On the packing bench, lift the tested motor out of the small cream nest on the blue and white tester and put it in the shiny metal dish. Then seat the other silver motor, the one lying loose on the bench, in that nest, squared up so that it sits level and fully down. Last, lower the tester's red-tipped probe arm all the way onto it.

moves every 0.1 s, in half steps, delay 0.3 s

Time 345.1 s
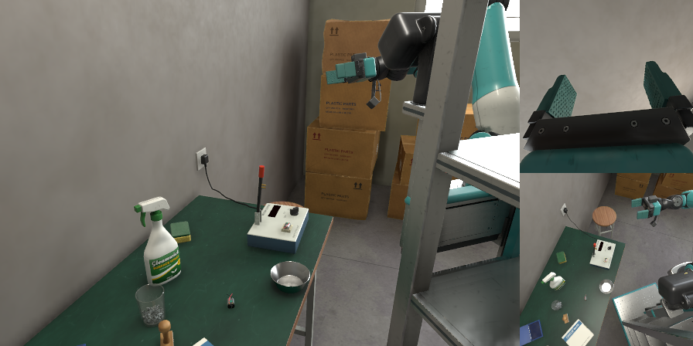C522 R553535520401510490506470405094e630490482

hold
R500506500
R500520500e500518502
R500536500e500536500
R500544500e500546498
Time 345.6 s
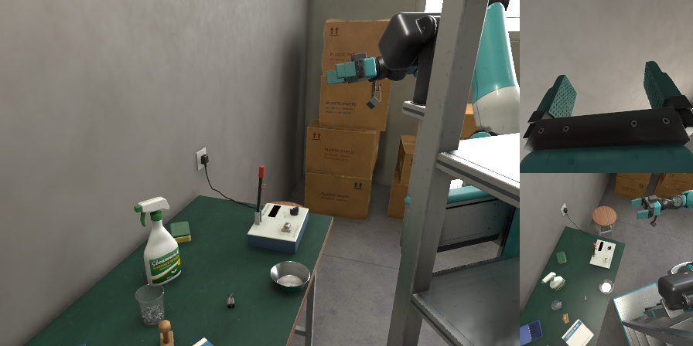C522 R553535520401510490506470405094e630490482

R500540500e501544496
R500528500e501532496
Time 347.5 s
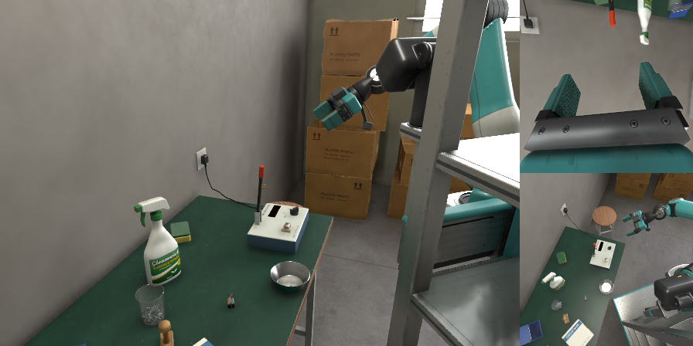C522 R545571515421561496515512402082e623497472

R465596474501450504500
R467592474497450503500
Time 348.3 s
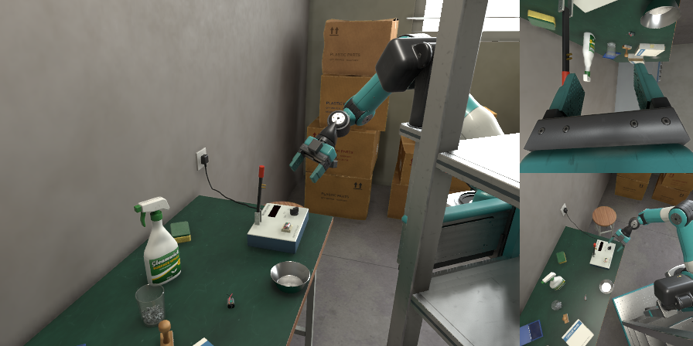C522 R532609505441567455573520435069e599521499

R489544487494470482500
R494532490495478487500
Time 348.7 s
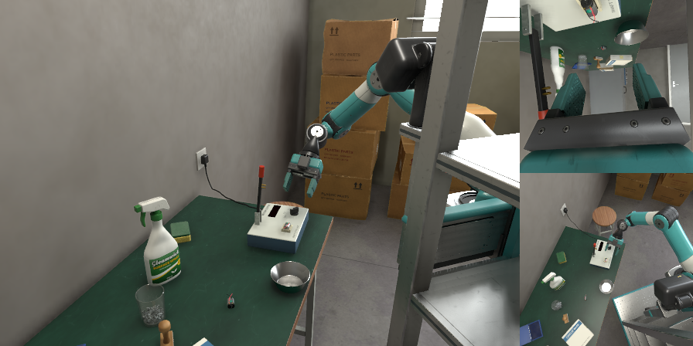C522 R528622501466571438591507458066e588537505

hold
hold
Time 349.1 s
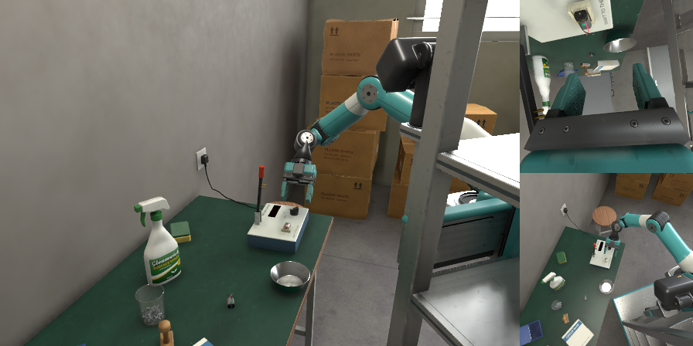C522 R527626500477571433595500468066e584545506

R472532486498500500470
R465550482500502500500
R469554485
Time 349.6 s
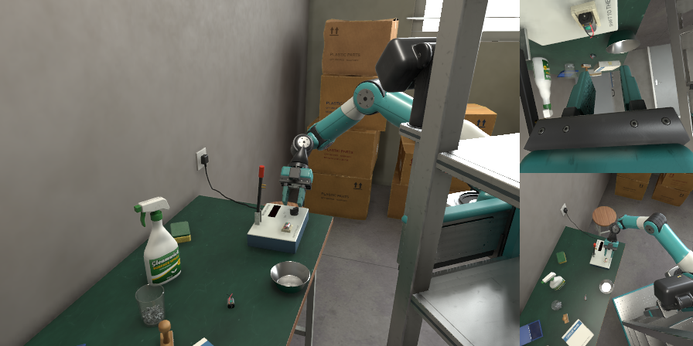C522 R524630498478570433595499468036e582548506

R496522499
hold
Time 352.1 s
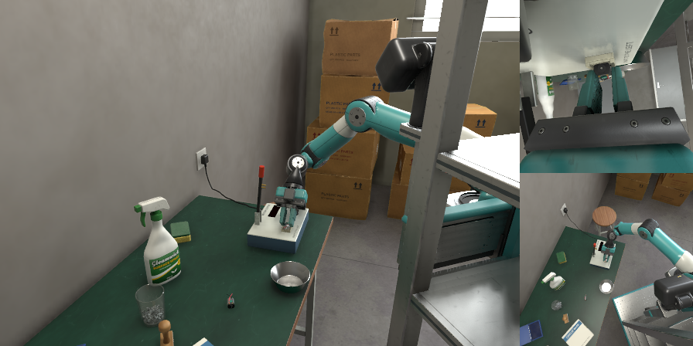C522 R520645496477571433595500468017e577561507

R495496405500492500500
R495506396500492500500
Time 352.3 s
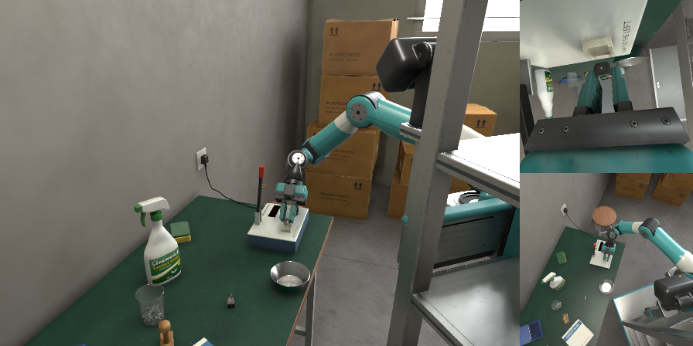C522 R520641495477571433595500468017e577557505

R495506396500492500500
R495506394500490500500
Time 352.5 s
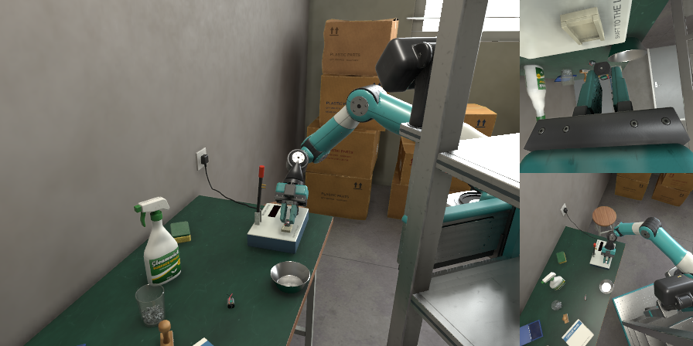C522 R520639487479571432595500470017e575552501

R497504397500490500500
R497508397500492500500
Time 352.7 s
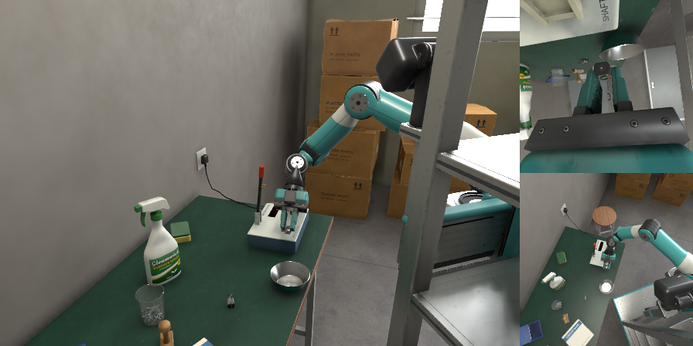C522 R519639477481571432596500473017e572548496

R497510405500492500500
R498524438
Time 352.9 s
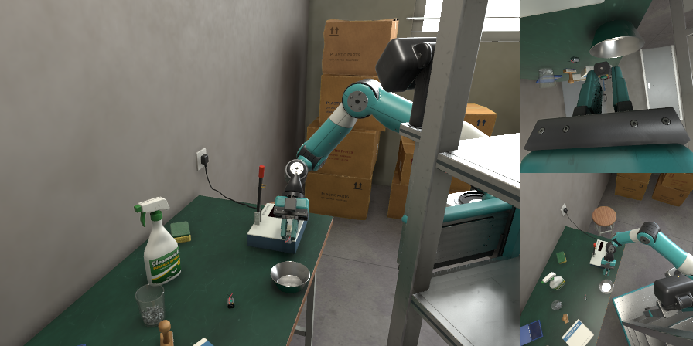C522 R519640466483571431597500476017e569546490

R498536471
R501528496
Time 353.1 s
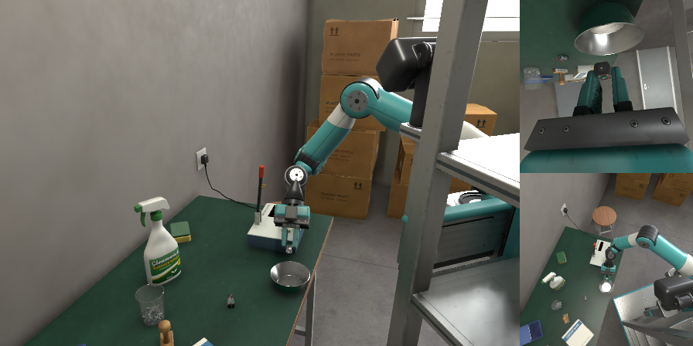C522 R518641455485571431598500479017e566545484

R500512500
hold
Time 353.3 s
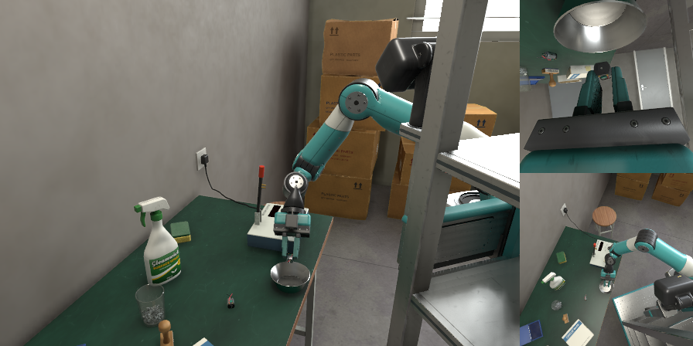C522 R518643447487571431598500482017e563546480

hold
R502518502
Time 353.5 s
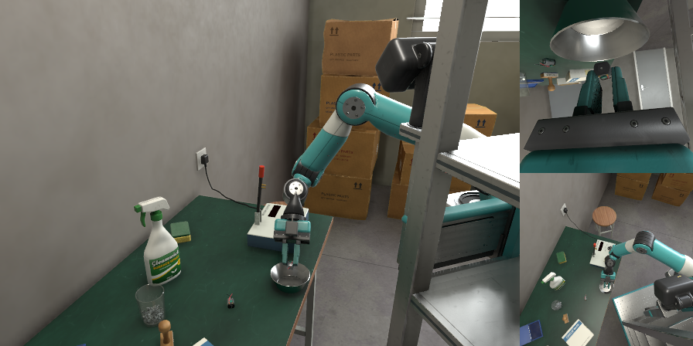C522 R518646447487571431598500481017e562548480

R501536504
R501548504
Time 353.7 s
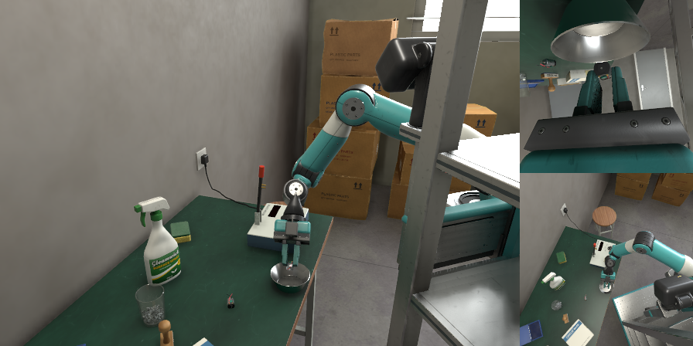C522 R518646447487571431598500481017e562548480

R502548502500500502500
R500542502
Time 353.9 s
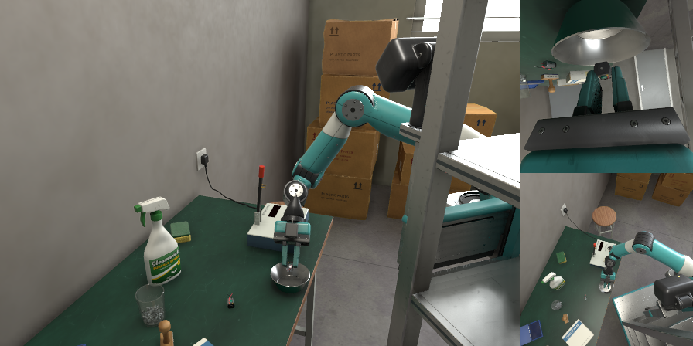C522 R518649447487571431598500481017e562549480

R500532502
R500516500
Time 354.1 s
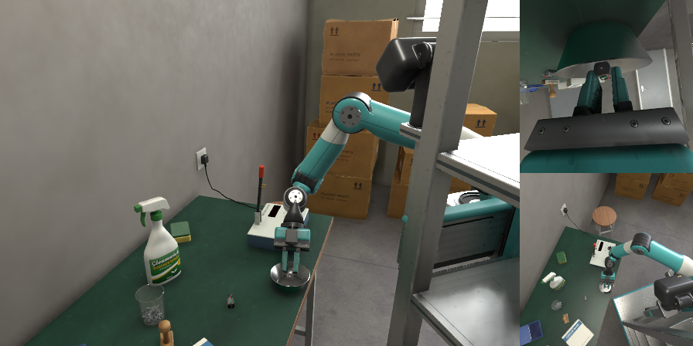C522 R518654447487571430598500482017e561554481

hold
hold
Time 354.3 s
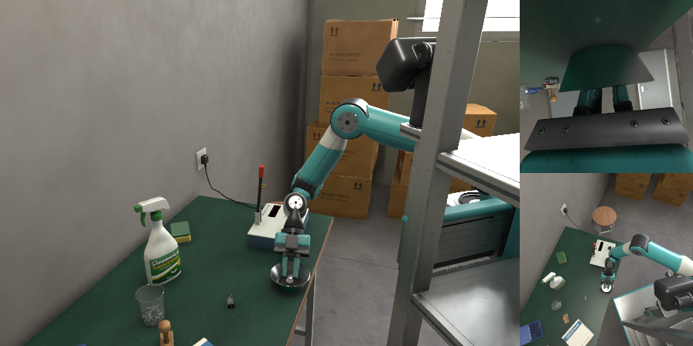C522 R518658447487570430598500481017e560558481

R500500500
hold
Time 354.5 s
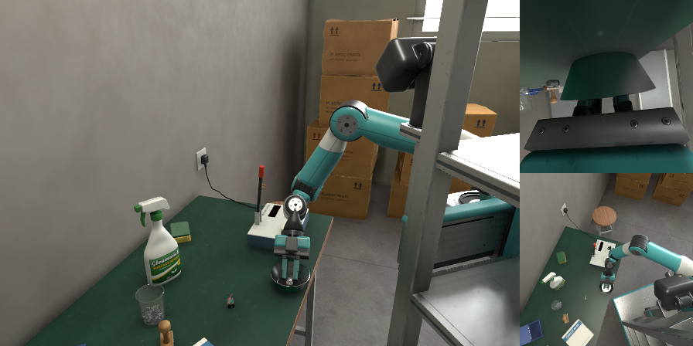C522 R518659448486570430598501481017e560559482

hold
hold
R500500500500500500510
R500500500500500500509
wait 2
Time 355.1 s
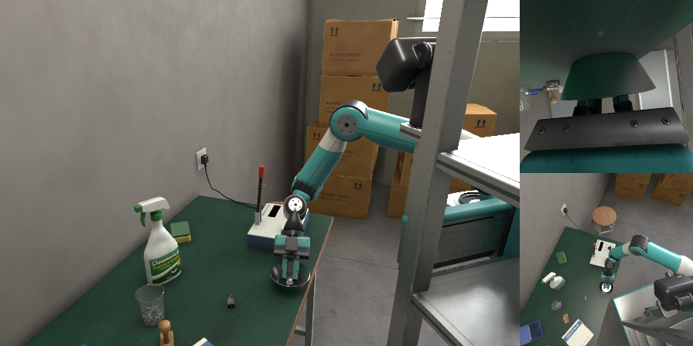C522 R518659448486570430598501481017e560559482

R500494500
R500482500
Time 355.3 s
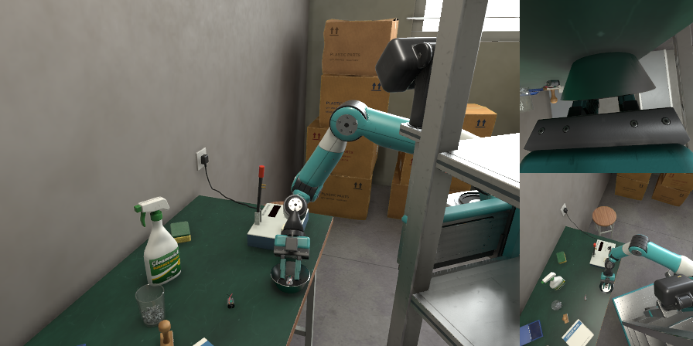C522 R518659448486570430598501481026e560559482

R500466498
R500446500
R495438497504498499500
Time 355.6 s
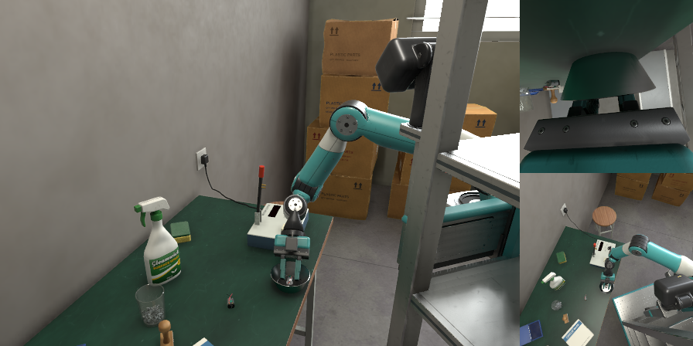C522 R518659448486570430598501481026e560559482

R477444491514496501500
R457464480526490502505
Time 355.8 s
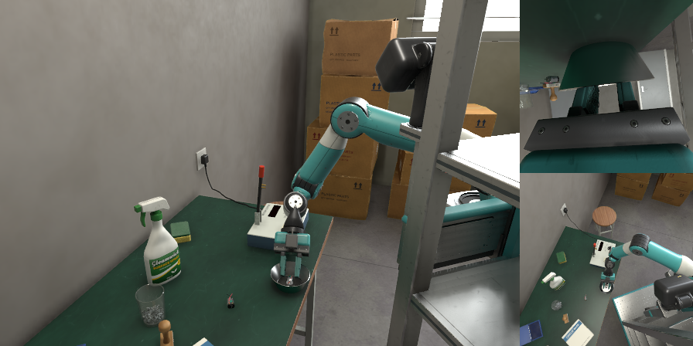C522 R518655448486570430598501481026e560556481

R435484471538486502500
R422500466547482502503
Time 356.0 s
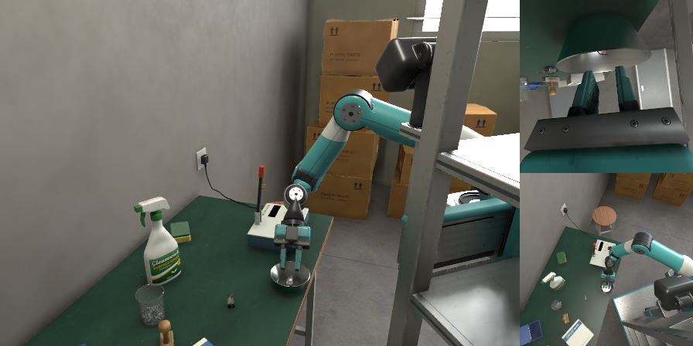C522 R518649448487571431598501482026e562550480

R418506465549480503500
R416504465551478501503
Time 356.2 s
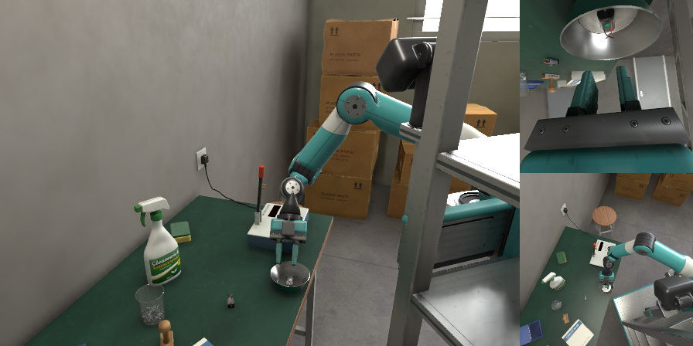C522 R514645446488577437599503485031e562546475

R416504465551478499500
R417504467550478497503
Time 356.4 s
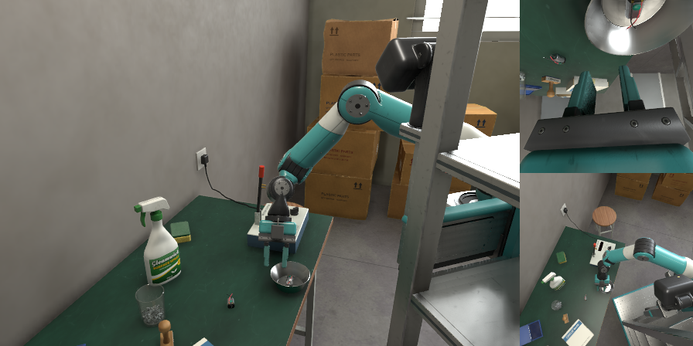C522 R506645442491586449599505492034e559544466

R417506467548478496500
R431512470540482495500
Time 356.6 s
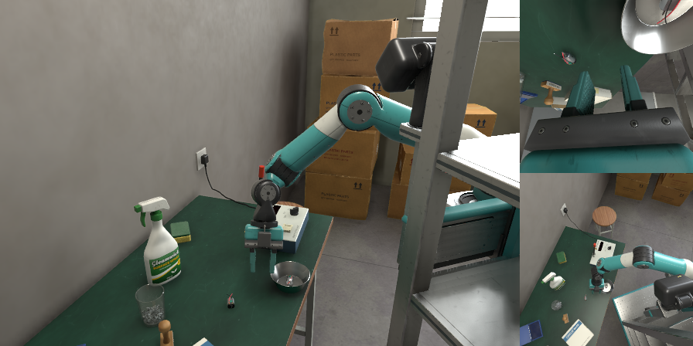C522 R498645439494593464600506500037e556546457

R459528481525490497500
R485538495511496498500
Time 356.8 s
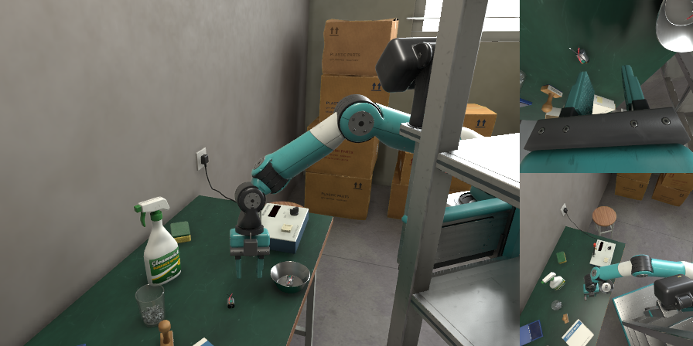C522 R489645435497598481599505509040e554551448

R496526501
hold
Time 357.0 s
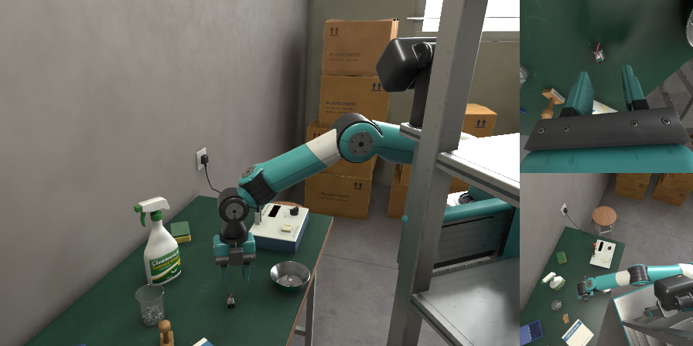C522 R481646432500600495599501516040e551561440

R500500500
hold
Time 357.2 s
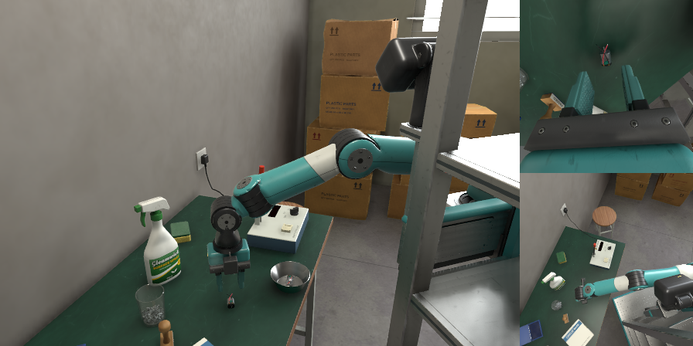C522 R480650431501600500598499518040e550567438

R500506500
R500522500500504502500
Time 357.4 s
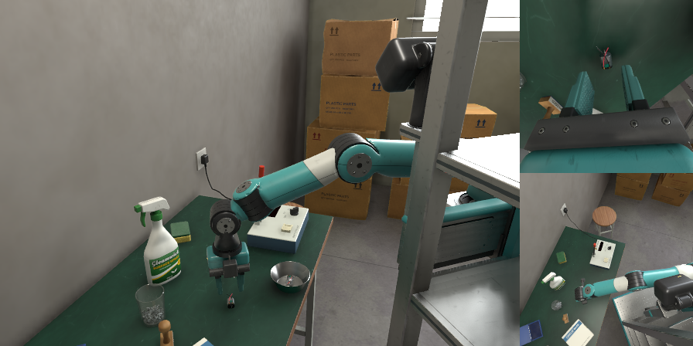C522 R480651431501600500598499518040e550568437

R500538498500506502494
R500548498502506500500
R498548500
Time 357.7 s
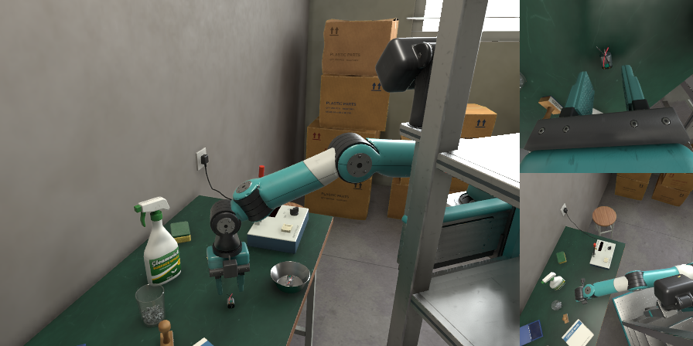C522 R480651431501600500598499518040e550569437

R500538500
R500524500
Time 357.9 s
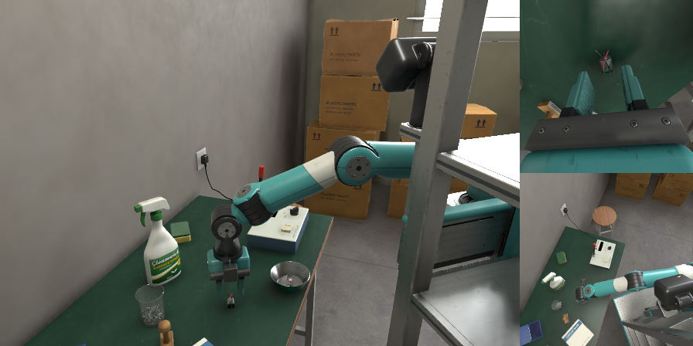C522 R480655431500600500599500516034e550571437

R500510500
hold
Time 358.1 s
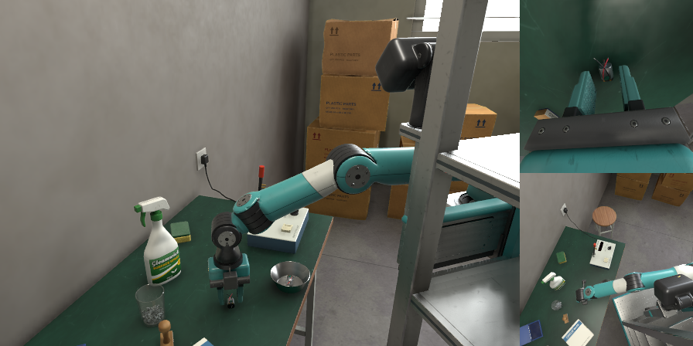C522 R479660431500600501599500515034e549576437

hold
R500500500500500502479
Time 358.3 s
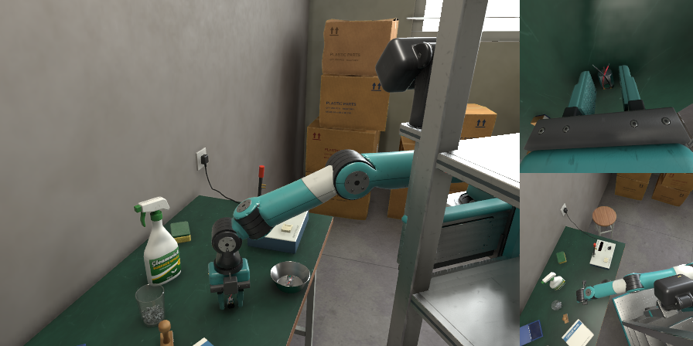C522 R480663431500600501599500515034e549578437

hold
hold
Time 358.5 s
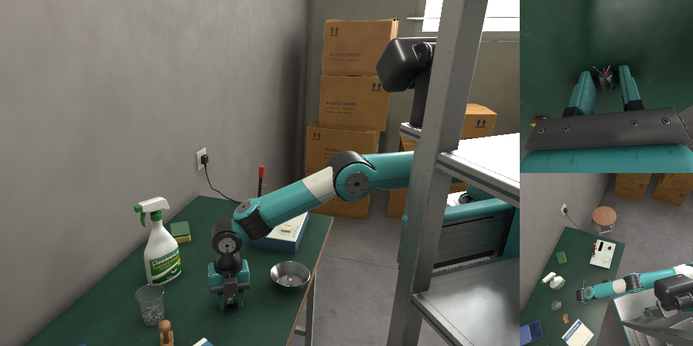C522 R479663431500600501599500515034e549579437

hold
hold
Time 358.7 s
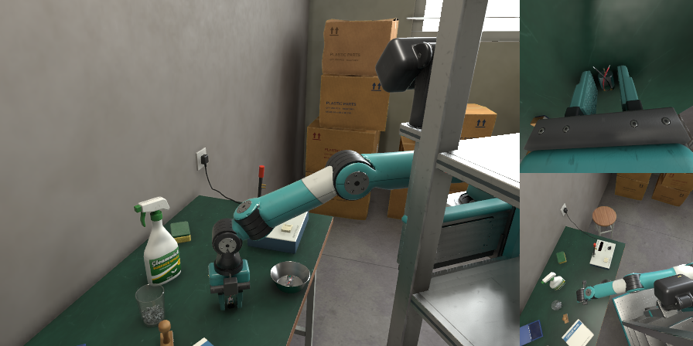C522 R479663431499600501599501515020e549578437

R500500500500500500493
R500500500500500500504
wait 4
R500484500
R500464502
R504444509500490500500
R514438522500476498500
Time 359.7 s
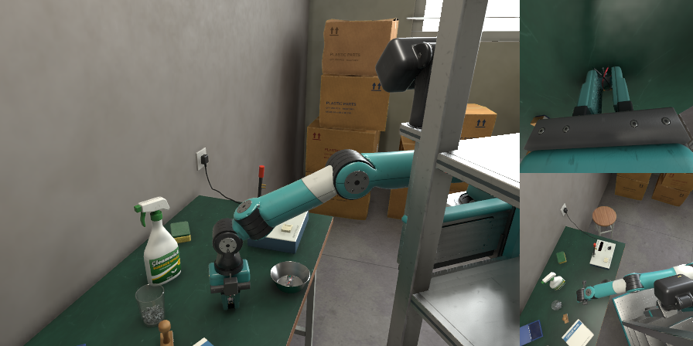C522 R479663431499600501599501515017e549578437

R529450545500450498500
R542470567503426497500
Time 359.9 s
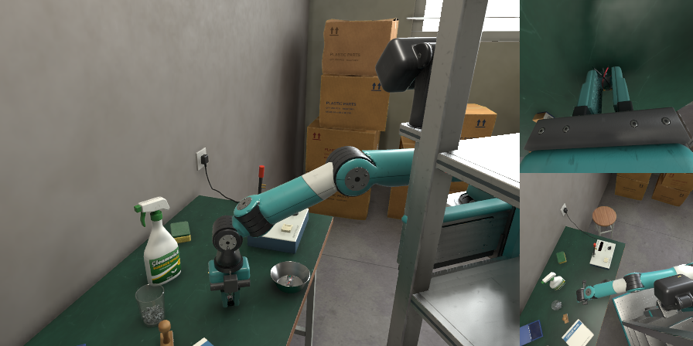C522 R479660431499600501599501515017e549575437

R550484581503412497500
R549482583503408497500
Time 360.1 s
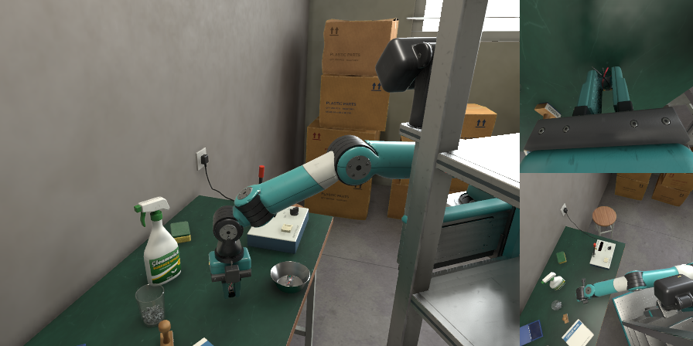C522 R480654433499600501598501522017e550568438

R549484583503408497500
R550484581503408495500
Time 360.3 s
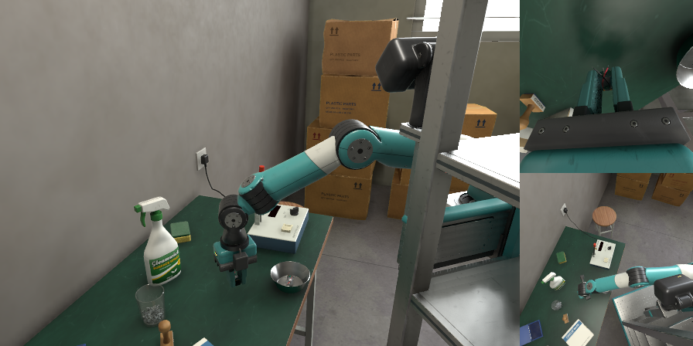C522 R485650440500600501589500545017e551560441

R550486581501410494500
R550484581501410494500
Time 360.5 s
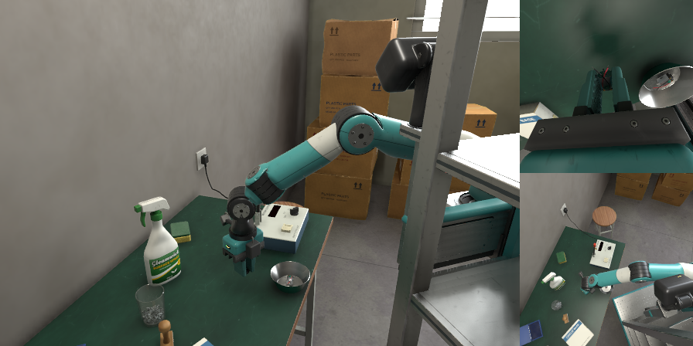C522 R490649448500600502570499571017e553553446

R551484583501408494500
R550484581501406494500
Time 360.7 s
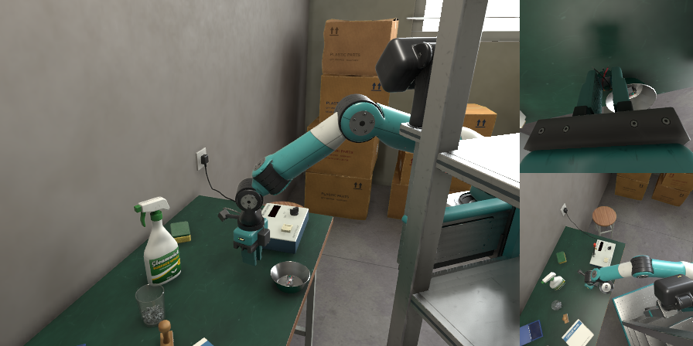C522 R495647456501600503543497590017e555548450

R549484583501408494500
R548484578501410494500
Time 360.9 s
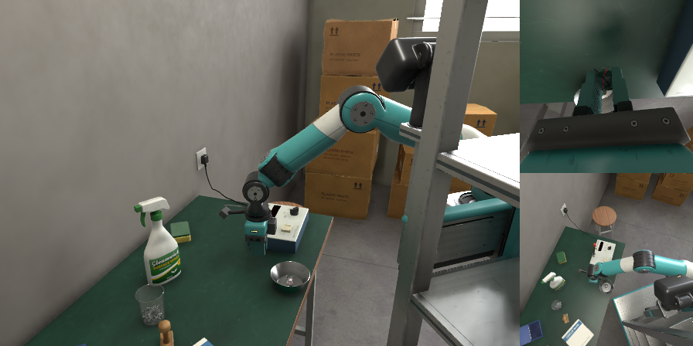C522 R500646465501600504513496599017e557544455

R550484581501408494500
R550486581502408492500
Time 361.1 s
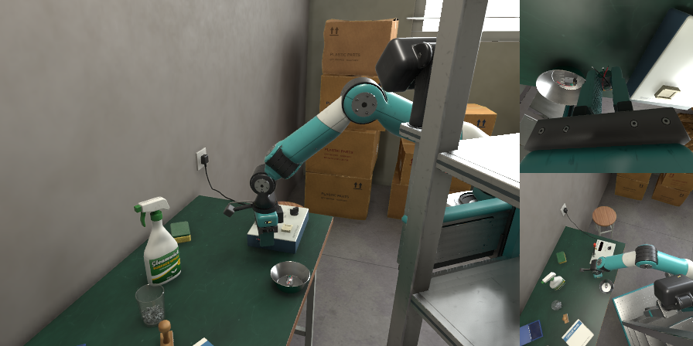C522 R505644473502600505480496598017e559540459

R548494578500410492500
R542508569500422492500
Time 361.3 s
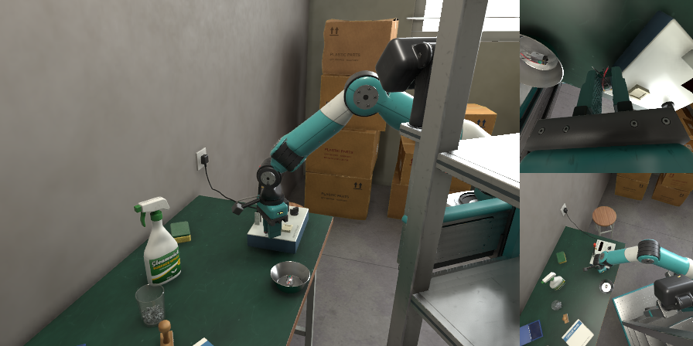C522 R510642481502600506451496587017e562537464

R529526545501448496500
R514536520500476498500
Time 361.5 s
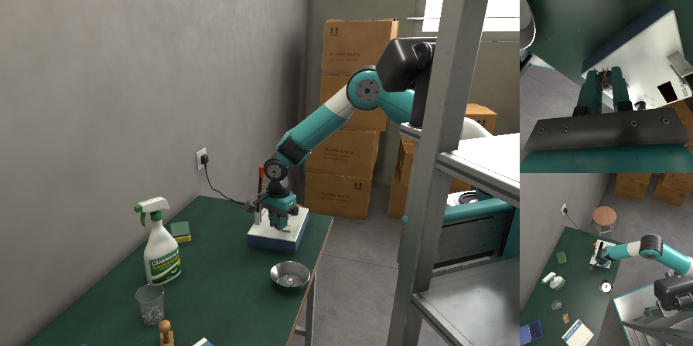C522 R515641490502600507425497566017e565535468

R503526503
R500510502
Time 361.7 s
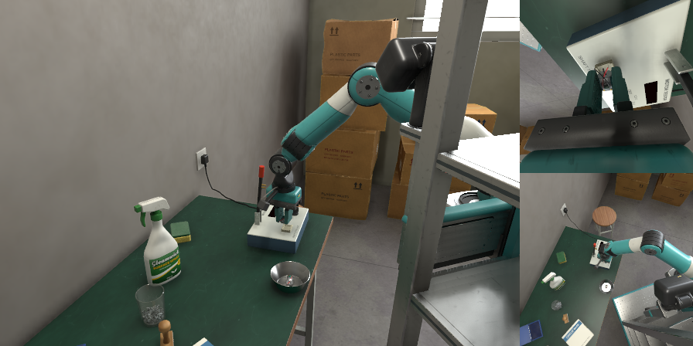C522 R519641497503600507409500542017e567534473

hold
hold
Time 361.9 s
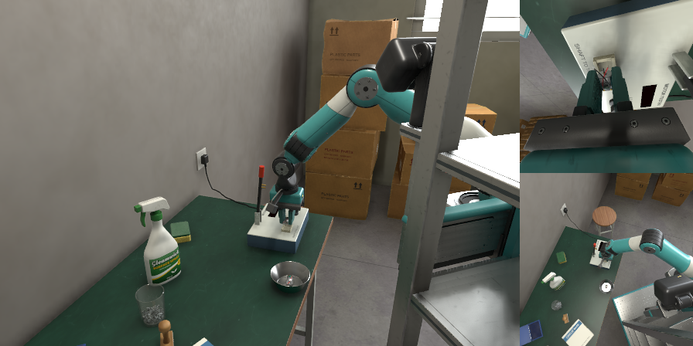C522 R521645500503600508406501533017e566536474

R500506500
R500512500502498500500
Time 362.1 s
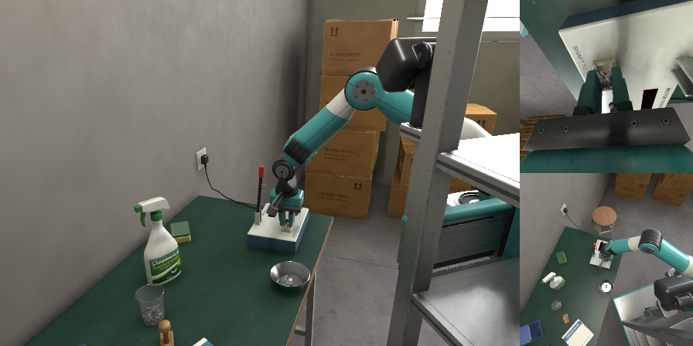C522 R521646500503600508405501533017e566537475

R500514498
R500510498
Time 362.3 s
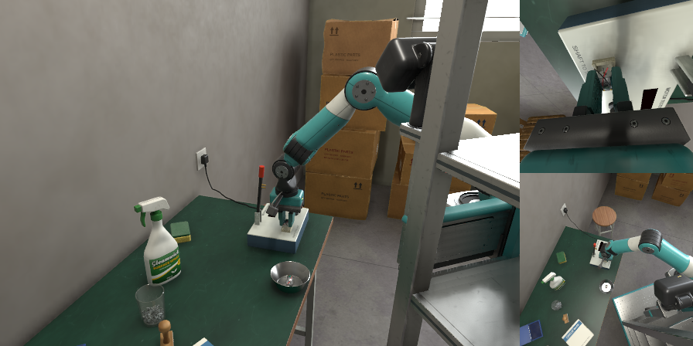C522 R521646500503600508406501533017e566537475

R500506498500500502500
R498502498498500502500
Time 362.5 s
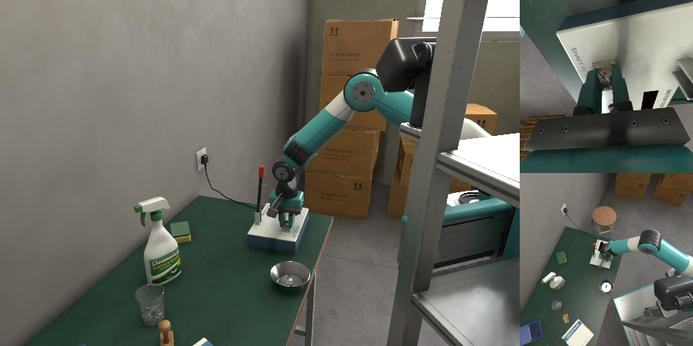C522 R521648500503600508405500532017e565538475

R500502498489500504500
R500504500485500505500
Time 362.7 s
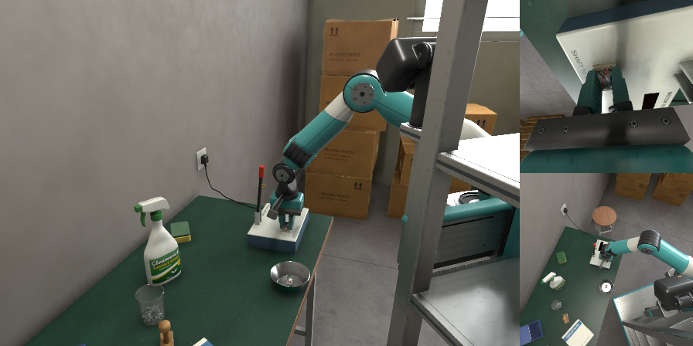C522 R521649500503600509405500532017e565539475

R502504502488500506500
hold
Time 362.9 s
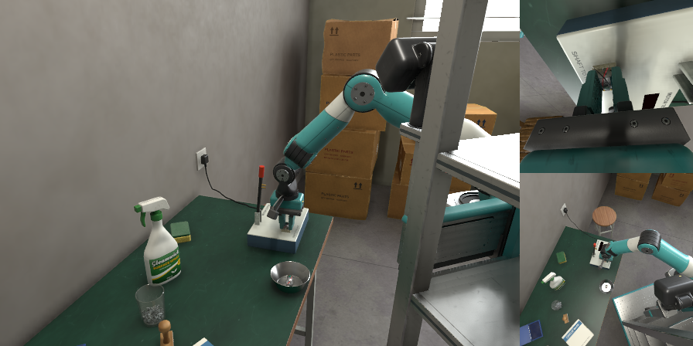C522 R521649499502600507405500532017e565539475

hold
R500502500500500498511
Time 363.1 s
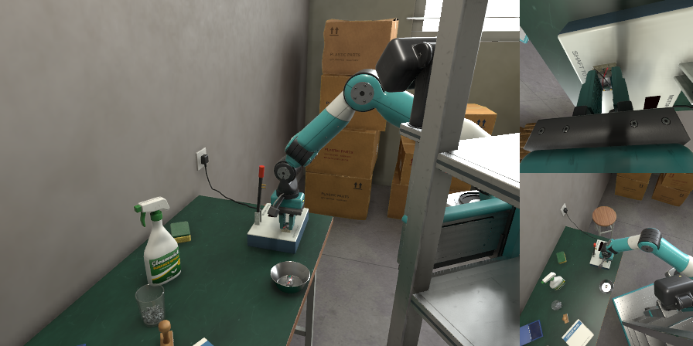C522 R521649500500600501405500532017e566539477

hold
hold
